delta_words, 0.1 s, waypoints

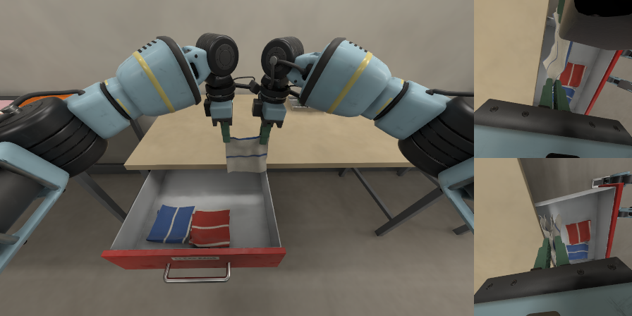R 77 280 385, -8 100 1, 2 1 -100, 10. L -31 275 384, 5 100 1, 1 1 -100, 5. Base. Head 0 43. Camera 1291, 0 68 73, 100 0 0

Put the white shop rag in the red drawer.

R left 1 down 25 ccw 1 close 5 L left 1 down 24 near 1 tipnear 1 ccw 1 open 2 B500500500 E500501
